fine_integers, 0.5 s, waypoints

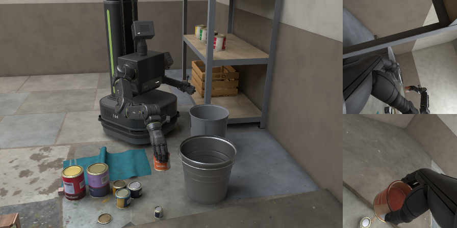R 654 -564 311, 9 -2 -100, 82 -56 9, 63, tips 12 4 105, 18 79 106, 3 80 105, -11 78 102, -23 77 91. L 242 229 323, 12 -89 44, -98 -3 21, 81, tips 13 10 103, 18 -89 104, 3 -89 105, -11 -90 102, -24 -88 86. Camera 1400 -1494 1047, -55 73 -41, 80 60 0
65369,-56369,31093,27174,14393,1109,6281,1244,445,10493,1794,7939,10625,304,8033,10540,-1063,7813,10247,-2280,7744,9081,24237,22925,32319,10031,-6868,12993,8060,1268,1033,10331,1770,-8901,10426,333,-8950,10526,-1053,-9013,10209,-2362,-8789,8573

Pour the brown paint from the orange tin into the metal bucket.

71476,-45184,34178,24690,16268,68,4811,1365,3218,10116,1688,6352,10804,384,7044,10531,-1067,7796,10248,-2315,7855,9000,24212,22928,32335,10025,-6861,12998,8060,1262,1028,10332,1775,-8898,10428,333,-8947,10526,-1057,-9014,10208,-2365,-8787,8575
